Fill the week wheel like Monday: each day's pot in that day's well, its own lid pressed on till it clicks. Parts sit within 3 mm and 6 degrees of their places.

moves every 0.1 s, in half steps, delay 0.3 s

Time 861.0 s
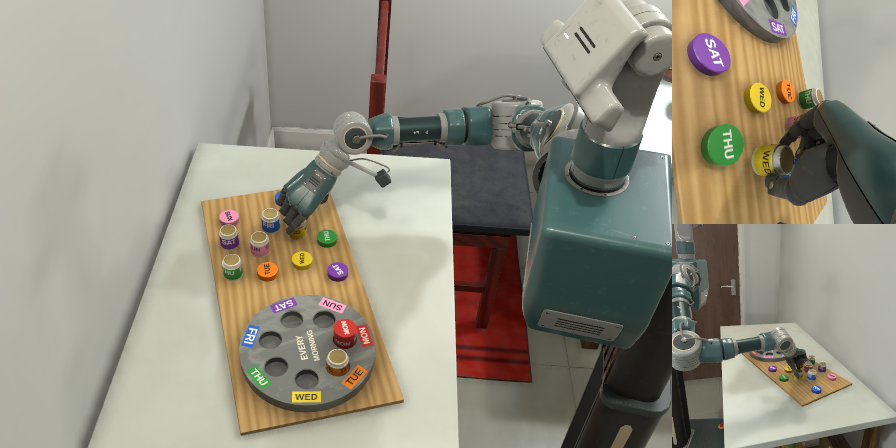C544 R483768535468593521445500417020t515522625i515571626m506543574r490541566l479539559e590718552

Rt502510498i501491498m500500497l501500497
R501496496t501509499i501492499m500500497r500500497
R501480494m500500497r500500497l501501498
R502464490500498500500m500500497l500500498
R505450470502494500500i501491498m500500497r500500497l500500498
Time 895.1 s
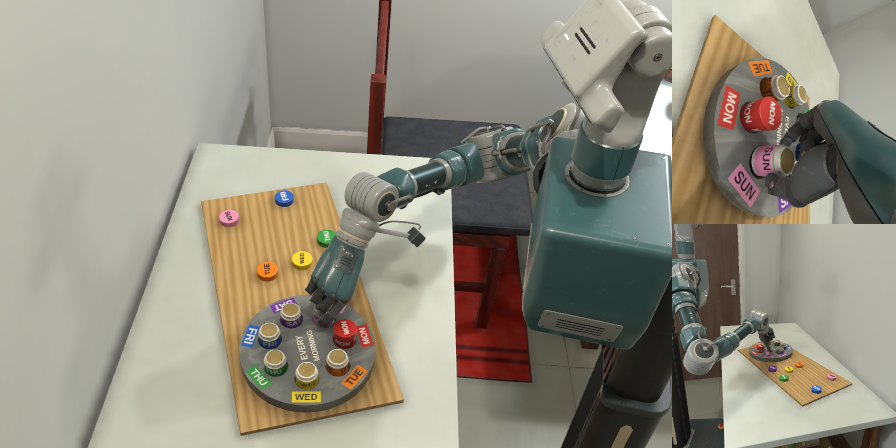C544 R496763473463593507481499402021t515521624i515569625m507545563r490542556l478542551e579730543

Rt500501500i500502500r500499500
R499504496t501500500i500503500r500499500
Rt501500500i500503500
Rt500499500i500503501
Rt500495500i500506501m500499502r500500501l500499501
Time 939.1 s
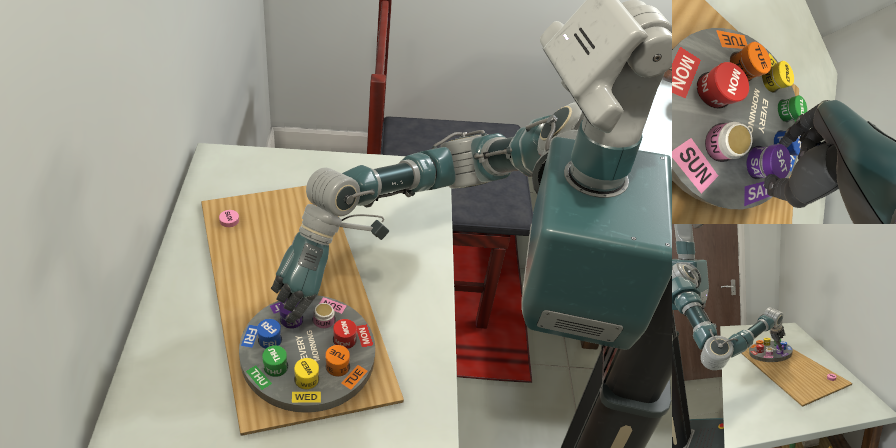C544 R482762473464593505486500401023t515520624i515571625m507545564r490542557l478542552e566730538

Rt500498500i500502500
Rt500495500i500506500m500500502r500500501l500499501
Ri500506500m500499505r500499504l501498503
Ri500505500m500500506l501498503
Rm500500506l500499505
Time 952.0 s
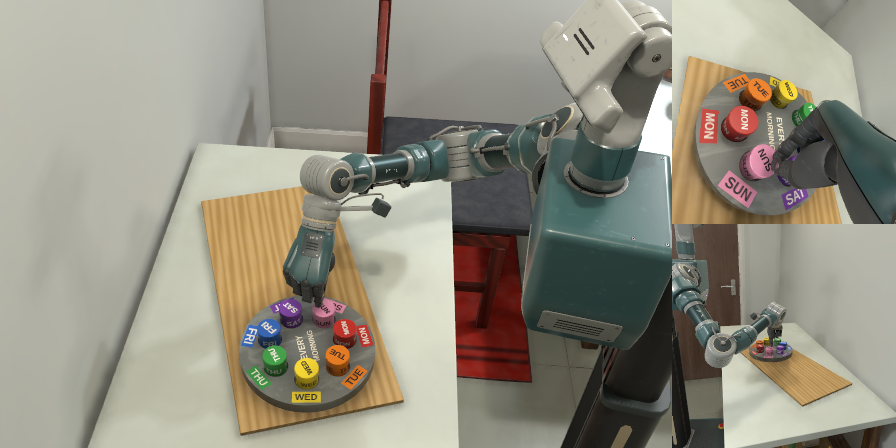C544 R490756474500600500471500404000t515541624i517550625m506545563r490543556l478542551e559727537

R496526499t501508498i501494498m500500502r500499502l501499501
R502528498t501504499i501498499m500499504r500499503l501499502
R503532497t500502499i500501500m500499506r500499505l501499504
R500536498t501504498i501498499m500499506r500499505l501499504
R502538498t501505499i500497499r500499504l500499504
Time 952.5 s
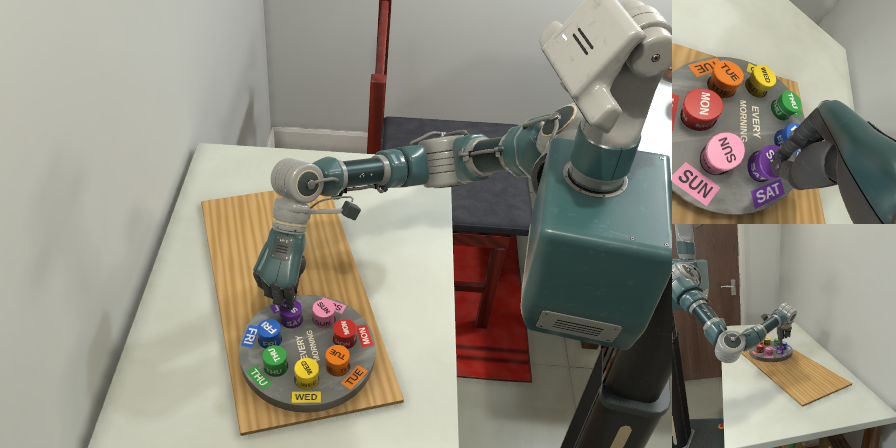C544 R481759474500600500471500404000t515540625i517550625m506545564r490542557l478541552e554727534

Rt501509498i501493498r500499501l500499501
R505522497t500510497i501492497m500500498r500500498l500500499
R504496499t501511497i502491497m500500497l501501498
R495478487t501512496i502488495m500500497r500500497l501501498
R477472464m500500497r500501497l501501498
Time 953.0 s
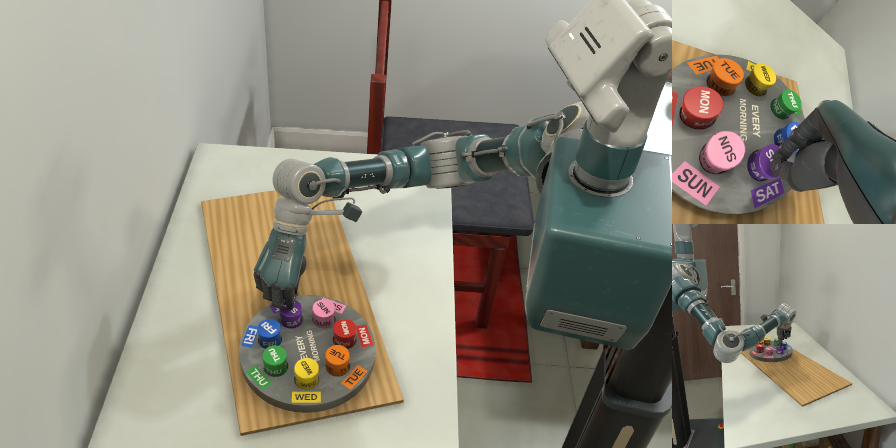C544 R481760474499600500471500404000t515540624i517550625m506543571r490541563l478539557e554727534

R465480445m500500497l500501498
R460498440m500500497r500501497l500500498
R468510454t502512496m500501498l500500498
R485522478m500501498r500501498l500501498
R497528495500500502500
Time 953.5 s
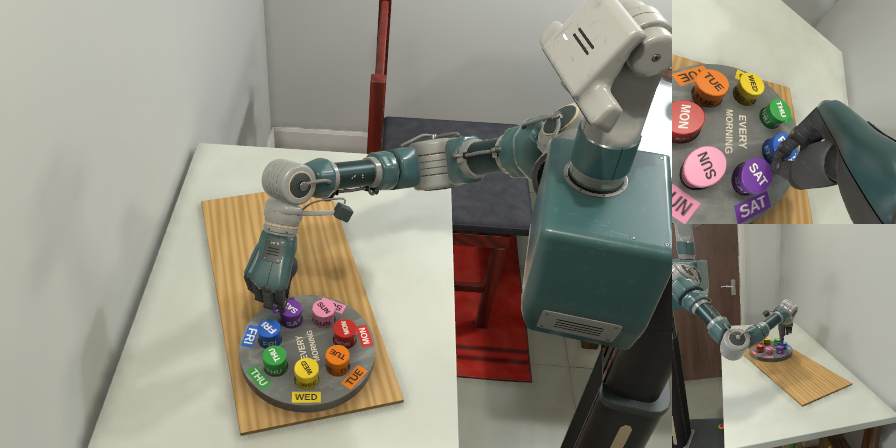C544 R475756466500600500471500404000t514541624i517550625m506544565r490542559l479541553e545726528

R502530498t502508497i501492497m500501498r500501498l500501499
R502530498t501506498i500494498m500500501r499500500l500500501
R500534498t501510496i501490496r500500501
R500536498t502512496i502488495m500500501
Rr500501500l501500500
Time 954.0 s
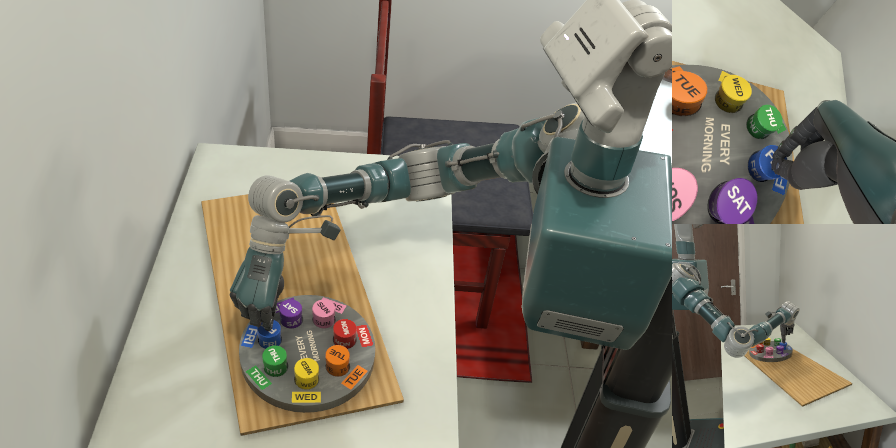C544 R472760462499600499471499404000t514541624i517550625m506545563r490543556l478542551e544727525

R502518500m500500499
R504486501t501512496
R504470499m500500499r500500499l500500499
R504470499
R507486497
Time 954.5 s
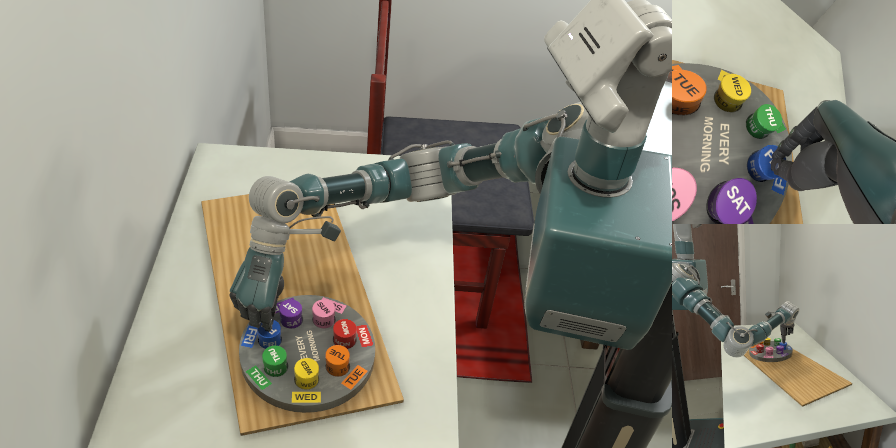C544 R471760462500600500471500404000t515541624i518550625m506545563r490543557l478542552e544727525

hold
hold
R509500469
R517500442
R521502427t501508497i500492497m500501499r500501499
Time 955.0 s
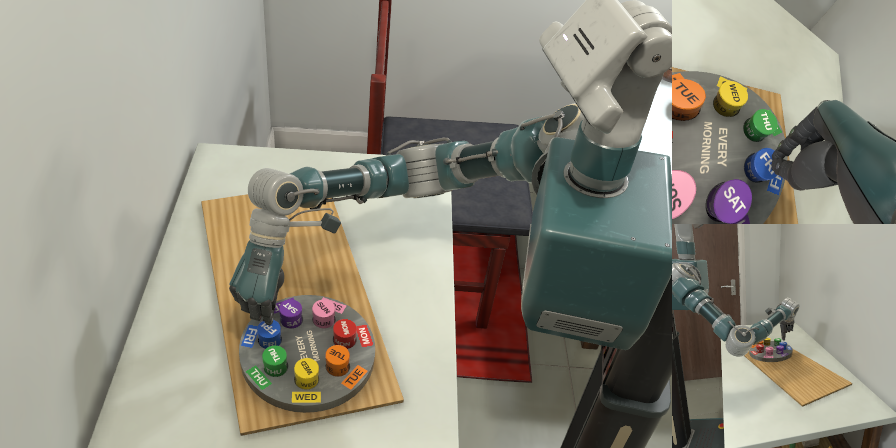C544 R472755462500600500471500404000t515541624i518550625m506545563r490543556l478542551e543726526

R520508433t500503499i499497499m500500501r500500501l501500501
R512518456m500499503r500499502l501499502
R504528482t501503499m500499504r500499503l501499503
R500530498m500499503r500499503
R502528500m500500502l500499502
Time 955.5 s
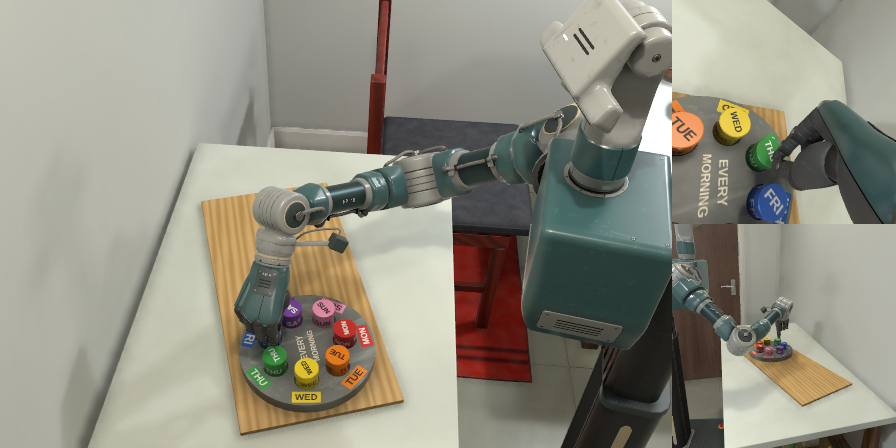C544 R475757448500600500471500404000t514540624i517551626m506545563r490543556l478542551e541729520

R502532500t501508497i501492497
R500536500t502512496i502489496m500500499r500500499l500500499
Rm500500498r500501498
R502530500i502489496m500500497r500501497l500501498
R502508500t501513496i501488495l500501498
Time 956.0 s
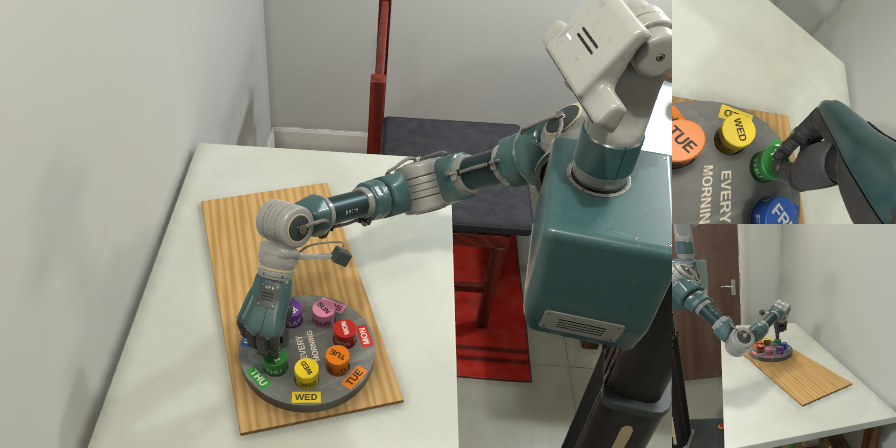C544 R475760448499600499471499404000t514539624i517550625m506544567r490542560l478540554e542730519

R507482497m500501498
R527474488i502489496r499501499
R554474478
R572492471
R566506470
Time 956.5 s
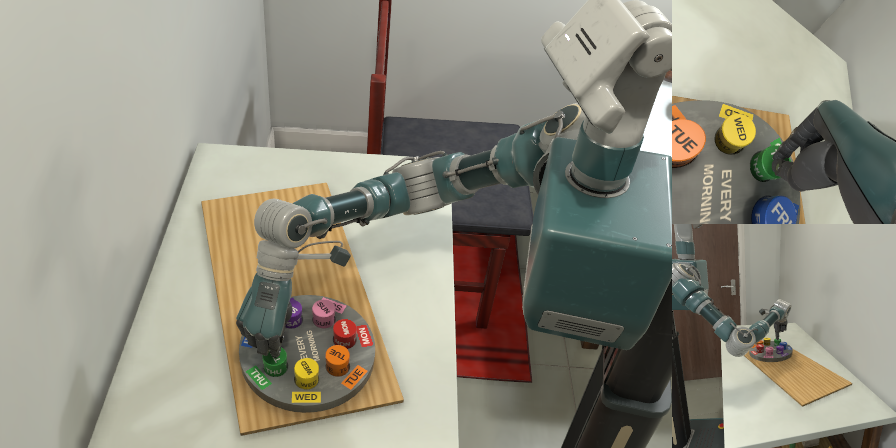C544 R476758447500600500471500404000t514541624i517550625m506545563r490543557l478541551e541729520

R539520480t502510497i501491497
R514528491t502509497m500500501
R501530496i501492497r500499501
R500528498t502503499i500498499m500499502r500499502l501499501
R500532498t502505499i501497499m500499504r500498504l501499503
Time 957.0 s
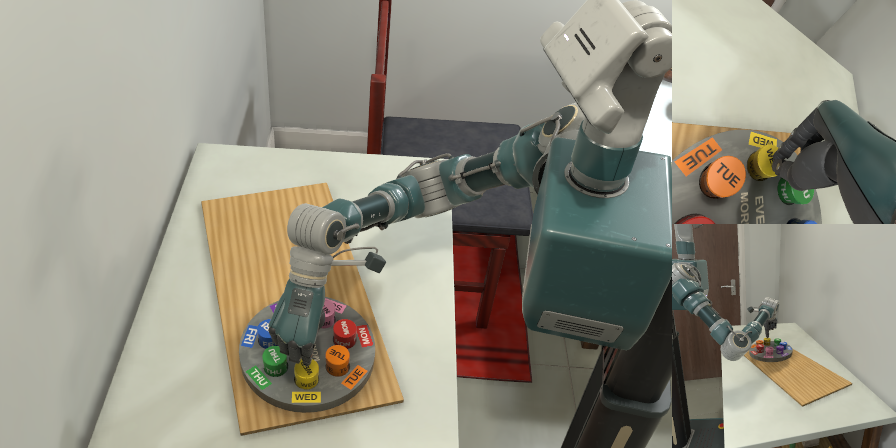C544 R489758442500600500471500404000t513540624i517550625m506545563r490543556l478541551e548733521

R500536498t502507498i501495498m500499505r500499504l501499504
R500538498i501494498
R500532498m500500501
R502510500t502508498i501494498
R506484501m500500499r500500499l500500499
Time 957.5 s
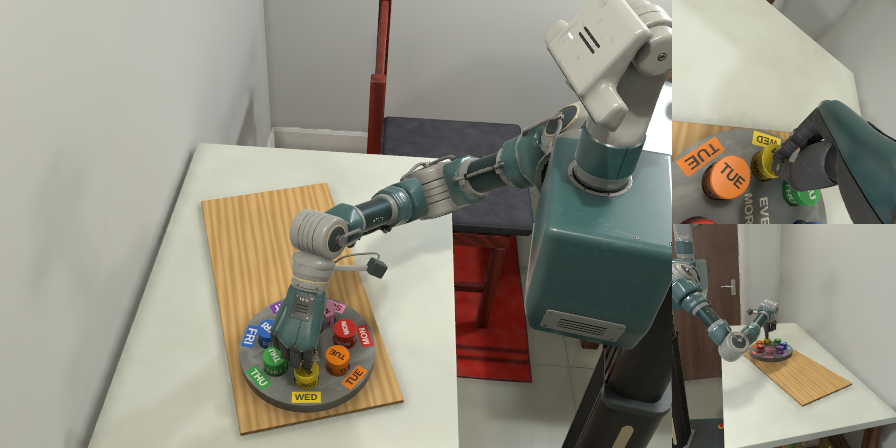C544 R489759441499600500471499404000t514540624i517549625m506544568r490541561l479540555e547734520

R526476512
R550476526t502507498i500496498
R567492532i500497499m500500501r500500501l501500501
R563506529m500500502r500499502
R537520517l501500502
